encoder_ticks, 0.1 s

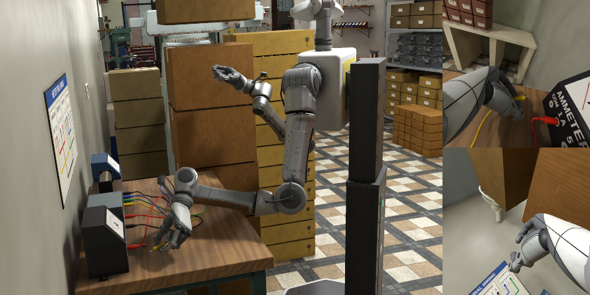R joints 19 12 -41 134 -38 -35 123, 500 22 460, 39 90 22, 78 -44 45, 12, tips 16 31 122, 18 71 124, 7 47 80, -11 43 71. L joints -7 25 21 98 -27 -93 144, 344 745 37, 42 59 -69, 86 -50 9, 0, tips 18 -39 122, 19 -63 124, 7 -48 68, -11 -46 61. Torso joints 796. Base. Camera -372 1701 656, 44 -86 -27, -89 -44 -6
2268,2187,1586,3571,1615,1650,3443,12,16,31,122,18,71,124,7,47,80,-11,43,71,1974,2332,2284,3158,1745,993,3692,0,18,-39,122,19,-63,124,7,-48,68,-11,-46,61,796,0,0,2048

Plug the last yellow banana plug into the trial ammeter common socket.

2268,2186,1585,3572,1614,1649,3442,12,17,31,122,18,70,124,7,47,80,-11,43,72,1961,2334,2297,3172,1779,1031,3679,0,19,-49,118,21,-53,119,7,-48,67,-11,-46,60,796,0,0,2048
